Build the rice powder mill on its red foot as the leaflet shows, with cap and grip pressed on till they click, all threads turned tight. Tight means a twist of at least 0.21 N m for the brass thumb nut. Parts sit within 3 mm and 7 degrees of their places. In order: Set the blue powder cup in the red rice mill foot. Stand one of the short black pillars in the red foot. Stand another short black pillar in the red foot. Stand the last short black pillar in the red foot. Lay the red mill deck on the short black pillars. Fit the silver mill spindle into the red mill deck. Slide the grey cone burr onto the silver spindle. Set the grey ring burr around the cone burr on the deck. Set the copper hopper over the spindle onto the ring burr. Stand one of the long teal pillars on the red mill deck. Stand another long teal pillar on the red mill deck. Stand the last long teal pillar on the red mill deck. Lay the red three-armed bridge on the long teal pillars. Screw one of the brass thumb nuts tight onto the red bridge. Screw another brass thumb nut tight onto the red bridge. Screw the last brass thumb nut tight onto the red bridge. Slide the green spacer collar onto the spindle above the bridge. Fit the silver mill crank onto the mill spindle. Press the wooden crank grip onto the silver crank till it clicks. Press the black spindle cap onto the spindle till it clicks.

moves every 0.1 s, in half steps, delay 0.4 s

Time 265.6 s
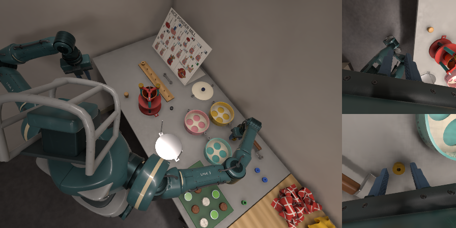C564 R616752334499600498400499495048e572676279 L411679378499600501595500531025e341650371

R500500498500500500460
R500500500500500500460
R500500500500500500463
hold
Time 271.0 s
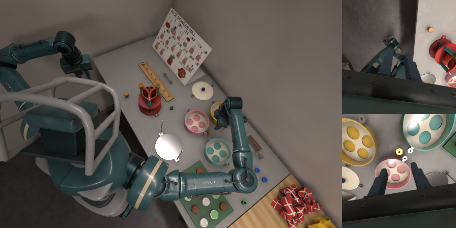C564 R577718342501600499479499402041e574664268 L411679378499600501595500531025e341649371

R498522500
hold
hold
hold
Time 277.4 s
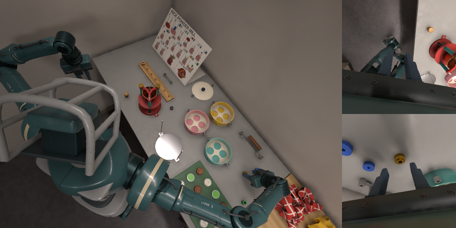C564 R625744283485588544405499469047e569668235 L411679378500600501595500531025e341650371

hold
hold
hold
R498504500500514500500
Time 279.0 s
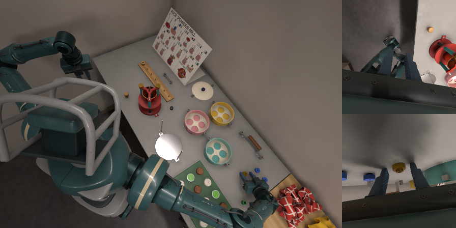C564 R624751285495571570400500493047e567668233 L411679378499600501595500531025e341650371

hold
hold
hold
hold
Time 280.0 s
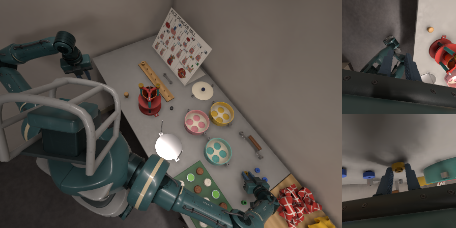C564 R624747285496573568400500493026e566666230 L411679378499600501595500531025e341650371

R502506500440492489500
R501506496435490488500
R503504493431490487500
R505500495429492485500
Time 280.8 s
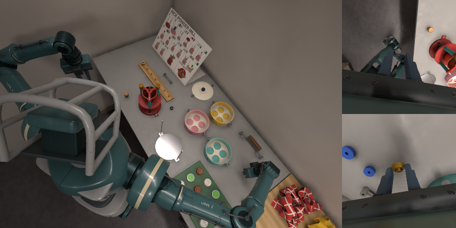C564 R625746284506600493402504480026e570669239 L411679378499600501595500531025e341650371

R504490499442492489500
R502492500456494493500
R500494500475496496500
R500498498489498498500
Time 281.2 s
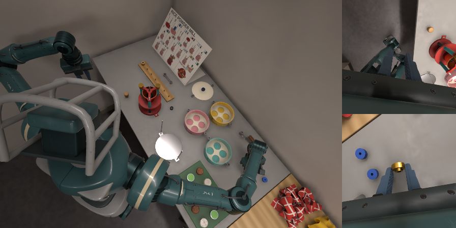C564 R626744283516583447404502473026e573677256 L411679378499600501595500531025e341650371

hold
hold
R500504500
R498518500
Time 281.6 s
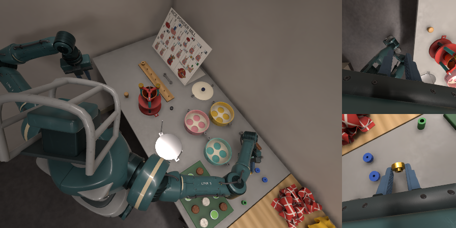C564 R626743284521569431405499470026e572680265 L411679378499600501595500531025e341650371

R498532500
R498534502
R500528502
R500520500
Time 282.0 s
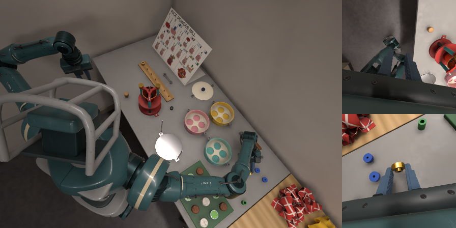C564 R626744283521569431405499470026e572681265 L411679378499600501595500531025e341650371

R500514500
hold
R500502500
hold
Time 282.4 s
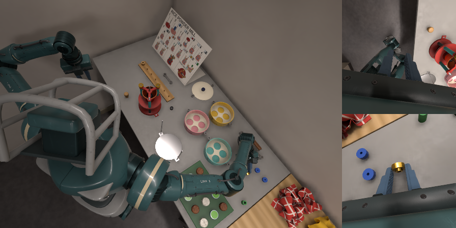C564 R626750284521569431405499470026e571684267 L411679378499600501595500531025e341650371

hold
R500502500500502502510
R500502500500502502509
R502500500500500500500
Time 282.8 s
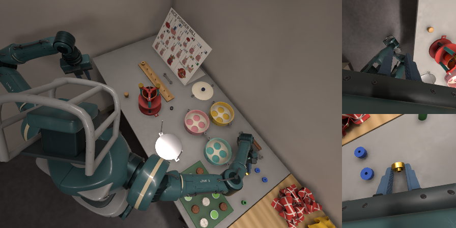C564 R626751284521569431405499470026e571684268 L411679378500600501595500531025e341650371

hold
R497490509
R492474526
R489466532506500501512
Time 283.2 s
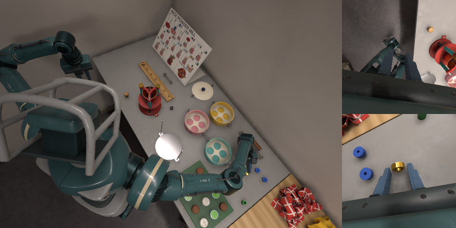C564 R626751283520569431404499471035e571684268 L411679378499600501595500531025e341650371

R492470526517500505500
R498482511532500511500
R499494496547500517500
R502498488558500519500
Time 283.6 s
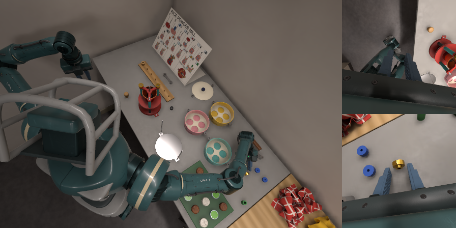C564 R624747288520570432404499471035e572683269 L411679378499600501595500531025e341650371

R502496488564502520500
R502494489566502522500
R503492491566500522500
R502490489566500522500
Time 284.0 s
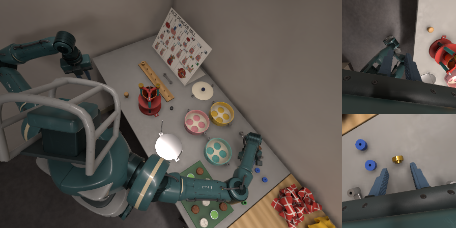C564 R624745288512590458405499470047e572677255 L411679378499600501595500531025e341650371

R502488489566502522500
R504486489568502521500
R504484489568502521500
R505484491562502518500
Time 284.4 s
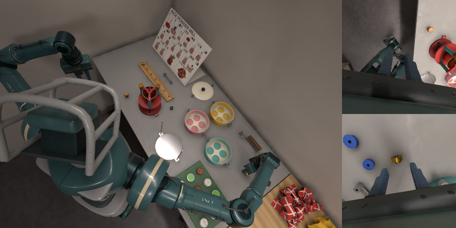C564 R625743286497600505405498469047e570669238 L411679378500600501595500531025e341650371

R503490493553500516500
R503506495540500512500
R502524498525500506500
R498528500511500504500
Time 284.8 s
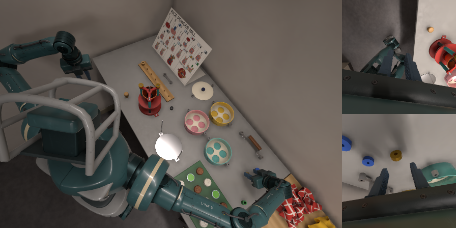C564 R625740283483585550405499470047e568667234 L411679378500600501595500531025e341650371

hold
R500504502500500500500
hold
hold
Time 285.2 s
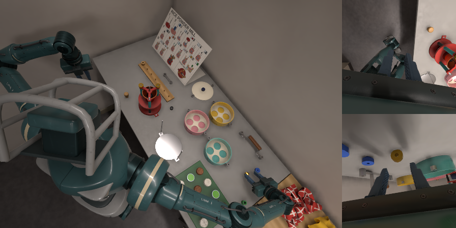C564 R626743282478571567405500469047e569675238 L411679378499600501595500531025e341650371

R500516500
R500532500
R500538500
R500532500
R500518500
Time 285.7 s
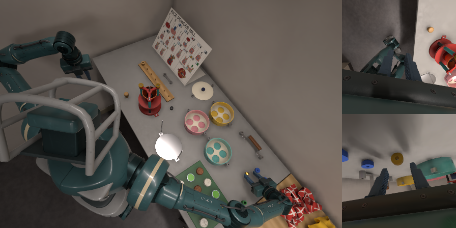C564 R626744283478571567405500469047e569676239 L411679378499600501595500531025e341650371

hold
hold
R500500500500500500460
R500500500500500500460
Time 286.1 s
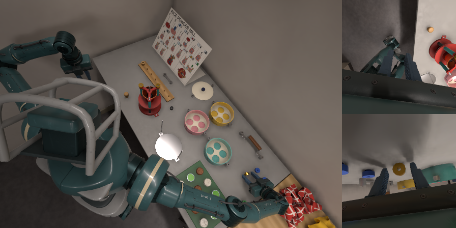C564 R625751283478571567405499469047e569682243 L411679378499600501595500531025e341650371

R500500500500500500460
R500500500500500500466
hold
hold
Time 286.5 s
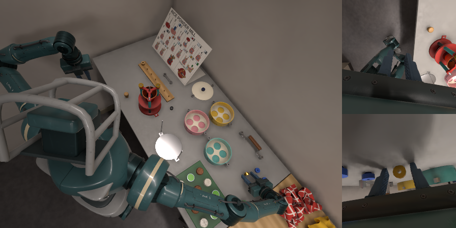C564 R626751282478571567405500469038e569682243 L411679378499600501595500531025e341650371

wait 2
R500476500498500500500
R500458500494500501500
R500464500479502497500
R498486502463504494500
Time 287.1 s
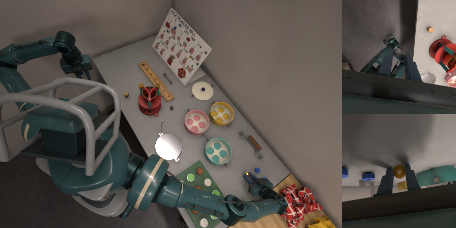C564 R626751283478571567405500469025e569682243 L411679378499600501595500531025e341650371

R498498500448506490500
R500502500438508490500
R502502500433508487500
R502504498431508487500
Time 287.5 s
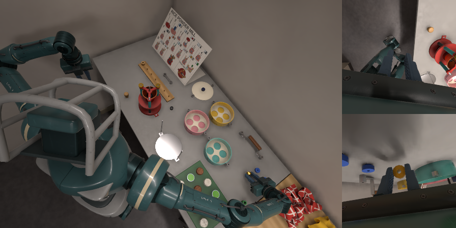C564 R626745283480578559405497470025e569672237 L411679378499600501595500531025e341650371

R501502496431508487500
R503498495429510487500
R501496496429510487500e515522579
R501494496429510487500
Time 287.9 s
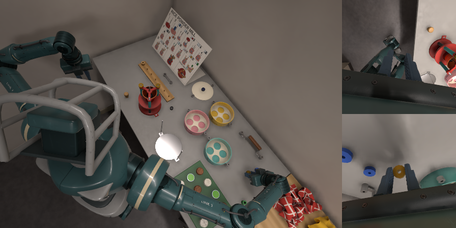C564 R626746283490598518403494478025e570670239 L411679378499600501595500531025e341650371

R501490496431508487500
R500490498435508488500
R498490498448506490500
R498492500463504494500
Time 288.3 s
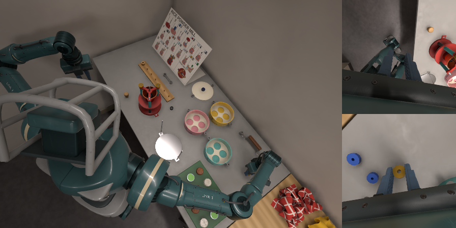C564 R626745282498595468401494489025e573675255 L411679378499600501595500531025e341650371

R498496498481502497500
R500500500494500499500
R500500498
hold
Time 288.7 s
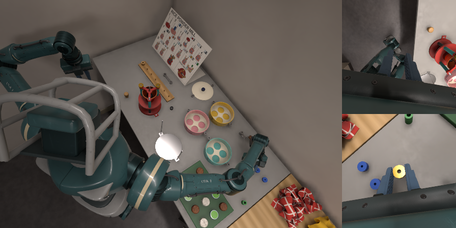C564 R626743282502573432400499496025e572680273 L411679378499600501595500531025e341650371

hold
R500516500
R500532500
R500534500
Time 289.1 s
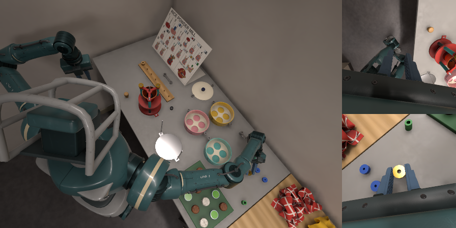C564 R626743282502569428400499496025e571681274 L411679378499600501595500531025e341650371

R500528500
R500520500
R500514500
R500506500
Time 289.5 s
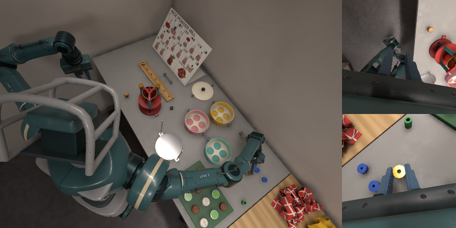C564 R625747282502569428400499496025e570683276 L411679378499600501595500531025e341650371

hold
hold
R500502500500500500510
hold
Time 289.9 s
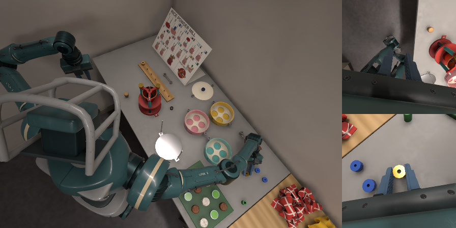C564 R625751282502569428400499496025e570685278 L411679378500600501595500531025e341650371

hold
hold
R500488500
R500466500
R500454500502498502512
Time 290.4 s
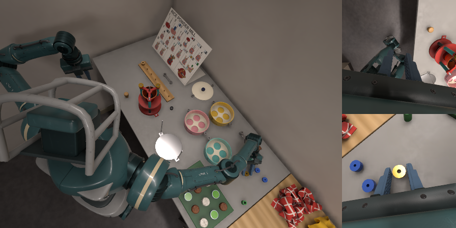C564 R625751282502569428400499496035e570685278 L411679378499600501595500531025e341650371

R500458500507490505500
R502474500514480510500
R504492499523468515500
R504504499529460518500
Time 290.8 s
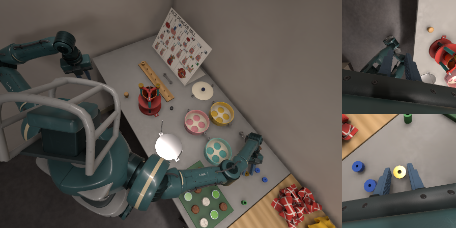C564 R625746282502569428400499496035e571682274 L411679378499600501595500531025e341650371

R502508502532454521500
R500510502534452523500
R500510502534452523500
R500506502534454521500
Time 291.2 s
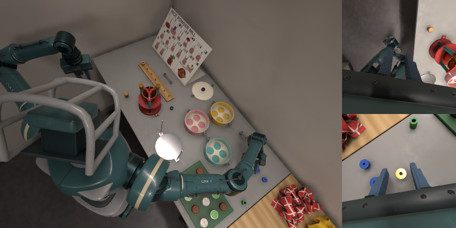C564 R626742282509579439403493478047e573676261 L411679378499600501595500531025e341650371

R499506504534454521500
R497506505534454521500
R496506503534454521500
R498502502529460518500
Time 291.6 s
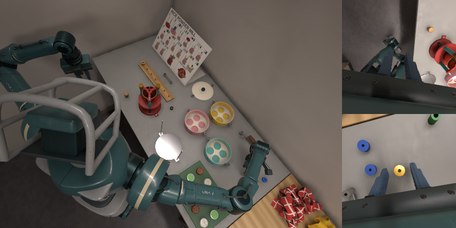C564 R627744282512592464419488443047e572672247 L411679378499600501595500531025e341650371

R498502500520472513500
R498502500511482508500
hold
hold
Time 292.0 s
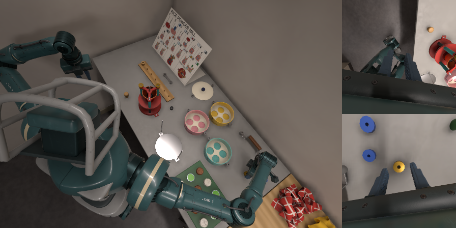C564 R626745283505599491444495417047e570669240 L411679378499600501595500531025e341650371

hold
R502516500
R502532500
R500538500
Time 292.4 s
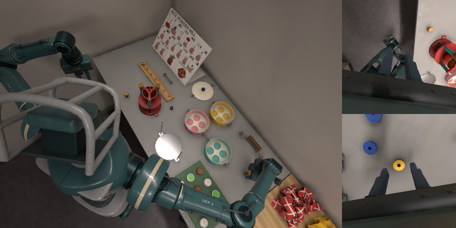C564 R626745283500600498454499411047e570669239 L411679378499600501595500531025e341650371

R500530500
R500518500
hold
hold
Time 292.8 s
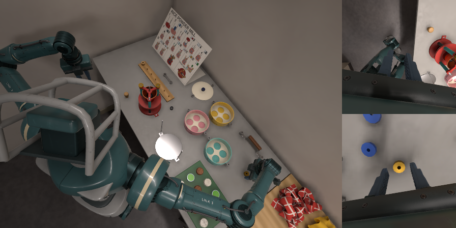C564 R626749283500600498454498411047e570670241 L411679378499600501595500531025e341650371

R500500500500500500460
R500500500500500500460
R500500500500500500460
R500500500500500500463
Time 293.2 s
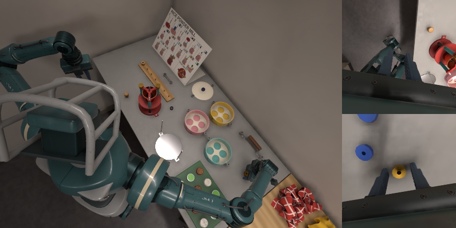C564 R626753283500600498454498411047e570671242 L411679378499600501595500531025e341650371

hold
hold
hold
hold
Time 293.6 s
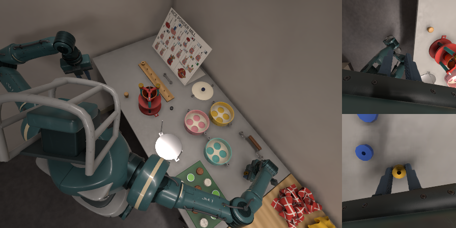C564 R626753283500600498454498411027e570671242 L411679378499600501595500531025e341650371

R500474500
R494446503500498500500
R478428514500490500500
R456426527500480500500
R432440543500472502500
R418460554500466502500
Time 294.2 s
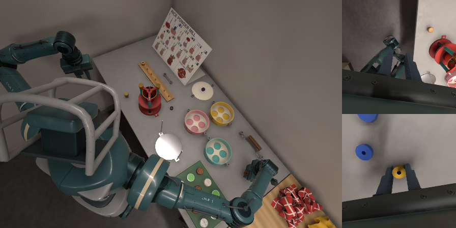C564 R626749283500600498454498411027e570669240 L411679378499600501595500531025e341650371

R410472557500462500500
R408474557500460500500
R408472557500460502500
R408472559500460502500
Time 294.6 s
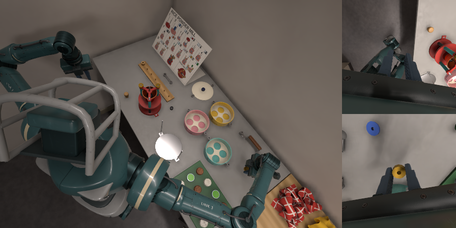C564 R615735290500600498469498405027e568665234 L411679378499600501595500531025e341650371

R410474559500462502500
R410474559500462500500
R410472559500462500500
R408472559500460502500e516510548
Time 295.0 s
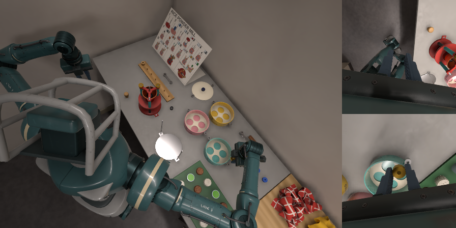C564 R596729303501600498498498400027e569665235 L411679378499600501595500531025e341650371

R408474557500460502500e515506554
R410472557500462500500
R410474557500462500500
R410474559500462500500
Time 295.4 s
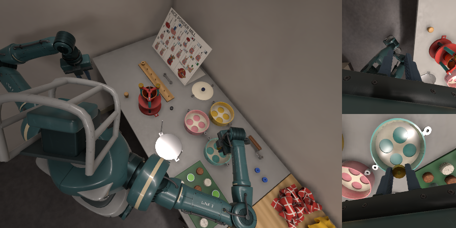C564 R577724316502600499526498403027e571668243 L411679378499600501595500531025e341650371

R410472559500462502500
R410472559500460502500
R410474557500460500500
R410472557500462500500
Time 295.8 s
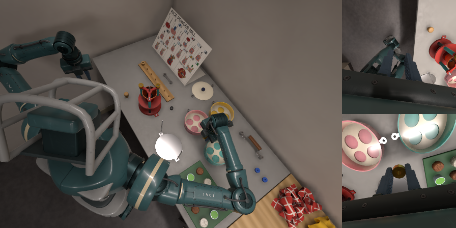C564 R557718328502600499553499415027e574670259 L411679378499600501595500531025e341650371

R410472559500462500500
R410472559500462502500e470484602
R410474557500462502500e465470595
R410474557502460500500e456466594
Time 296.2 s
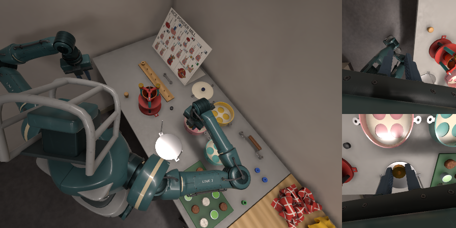C564 R538713341501600500575499434027e572671280 L411679378499600501595500531025e341650371

R410474559502460500500e452460591
R410474559500462500500e445460584
R410470559500462502500e438462579
R412474557500462502500
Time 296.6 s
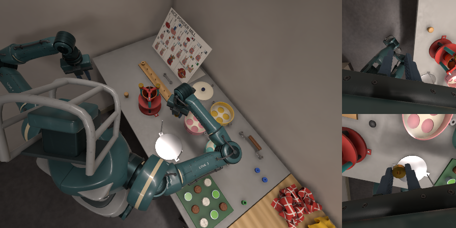C564 R519706354501600500591499458027e564666302 L411678378499600501595500531025e341649371

R421482551502466500500
R436494541502474500500
R461514524502484500500
R482528513500492502500
